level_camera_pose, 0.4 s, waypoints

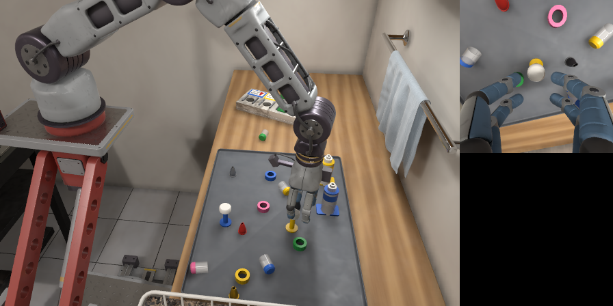R 167 650 636, 0 100 0, 38 0 92, 43, tips 19 -29 147, 18 29 147, -18 29 146, -18 -29 147. Base. Camera 739, -1 60 80, 100 1 0
R542662409500600500538500592043t500500500i500500500m500500500r500500500 B500500500

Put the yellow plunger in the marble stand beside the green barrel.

R542669409500600500538500592043t500499500i500501500m500501500
